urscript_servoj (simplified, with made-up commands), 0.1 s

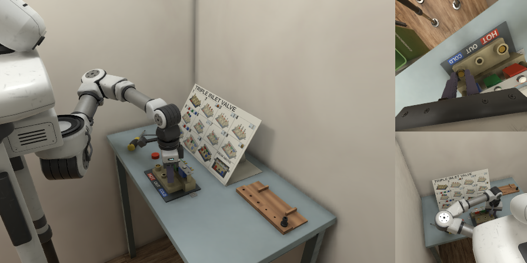R joints -66 105 79 141 72 85 124, 534 -40 61, 0 0 -100, 34 94 0, 19. Torso joints 545. Base. Camera 208 -750 646, 46 75 -47, 86 -51 1
servoj([-1.1453, 1.8327, 1.3774, 2.4615, 1.2610, 1.4867, 2.1616])
rq_move(211)
set_torso([0.545])
set_base([0.000, 0.000, 0.0000])

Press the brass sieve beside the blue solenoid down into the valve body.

servoj([-1.1424, 1.8384, 1.3675, 2.4474, 1.2343, 1.5028, 2.1716])
set_base([0.000, 0.000, -0.0001])
